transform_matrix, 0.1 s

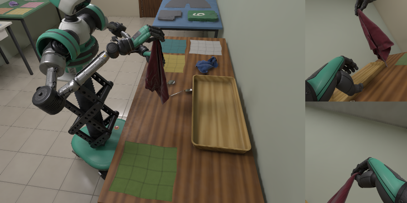R 532 -167 1279, 77 45 -45, 39 22 89, 0, tips 15 55 118, 24 53 125, 4 55 125, -12 49 122, -27 51 109. L 484 39 991, 49 -53 -69, -62 34 -70, 44, tips 15 -17 124, 21 -77 126, 4 -77 125, -12 -77 122, -28 -79 109. Base. Camera 652 -1044 1680, -14 74 -66, 99 16 -3
right matrix: -0.502 0.391 0.772 0.532 0.865 0.225 0.448 -0.167 0.002 0.893 -0.451 1.279; gripper: 0.000; thumb: 0.015 0.055 0.118; index: 0.024 0.053 0.125; middle: 0.004 0.055 0.125; ring: -0.012 0.049 0.122; little: -0.027 0.051 0.109
left matrix: -0.608 -0.624 0.490 0.484 -0.778 0.344 -0.526 0.039 0.160 -0.701 -0.695 0.991; gripper: 0.044; thumb: 0.015 -0.017 0.124; index: 0.021 -0.077 0.126; middle: 0.004 -0.077 0.125; ring: -0.012 -0.077 0.122; little: -0.028 -0.079 0.109
base: 0.000 0.000 0.000

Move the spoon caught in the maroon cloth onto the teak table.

right matrix: -0.502 0.391 0.772 0.532 0.865 0.225 0.449 -0.167 0.002 0.893 -0.451 1.279; thumb: 0.020 0.075 0.106; index: 0.019 0.034 0.116; middle: 0.005 0.045 0.120; ring: -0.012 0.050 0.122
left matrix: -0.626 -0.623 0.468 0.482 -0.760 0.357 -0.543 0.037 0.171 -0.696 -0.697 0.993; gripper: 0.050; thumb: 0.015 -0.014 0.124; index: 0.021 -0.079 0.125; middle: 0.004 -0.079 0.125; ring: -0.013 -0.080 0.121; little: -0.027 -0.082 0.109
